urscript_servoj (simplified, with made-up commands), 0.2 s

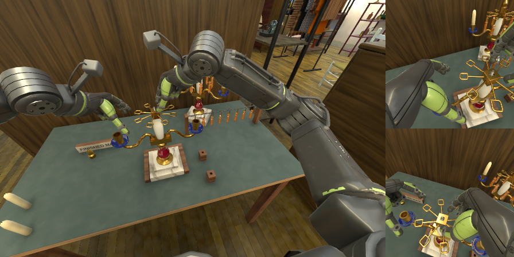R joints 84 31 -57 107 65 -84 80, 508 -20 320, 0 50 -87, 100 -1 0, 20, tips 15 22 125, 15 71 126, 7 44 72, -10 40 63, -22 40 57. L joints 115 47 -103 113 77 -54 87, 511 88 278, 2 -47 -88, -100 -6 0, 96, tips 15 12 123, 23 -106 124, 6 -107 125, -10 -40 66, -21 -39 59. Torso joints 344. Base. Head -15 42. Camera 104 -21 569, 72 -19 -67, -26 -97 0
right: servoj([1.4731, 0.5463, -0.9954, 1.8752, 1.1346, -1.4607, 1.3956])
right: rq_move(201)
right: set_thumb([0.015, 0.022, 0.125])
right: set_index([0.015, 0.071, 0.126])
right: set_middle([0.007, 0.044, 0.072])
right: set_ring([-0.010, 0.040, 0.063])
right: set_little([-0.022, 0.040, 0.057])
left: servoj([2.0049, 0.8278, -1.7915, 1.9686, 1.3520, -0.9383, 1.5144])
left: rq_move(0)
left: set_thumb([0.015, 0.012, 0.123])
left: set_index([0.023, -0.106, 0.124])
left: set_middle([0.006, -0.107, 0.125])
left: set_ring([-0.010, -0.040, 0.066])
left: set_little([-0.021, -0.039, 0.059])
set_torso([0.344])
set_base([0.000, 0.000, 0.0000])
set_head([-0.2626, 0.7314])

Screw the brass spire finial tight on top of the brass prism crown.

right: servoj([1.5234, 0.6011, -0.9368, 1.8554, 1.2289, -1.5039, 1.3343])
right: rq_move(202)
right: set_middle([0.007, 0.044, 0.074])
right: set_ring([-0.010, 0.040, 0.065])
right: set_little([-0.021, 0.040, 0.058])
left: servoj([2.0648, 0.8648, -1.8382, 1.9913, 1.3211, -1.0426, 1.5854])
left: set_thumb([0.015, 0.012, 0.122])
left: set_index([0.023, -0.105, 0.124])
set_torso([0.345])
set_base([0.000, 0.000, 0.0002])
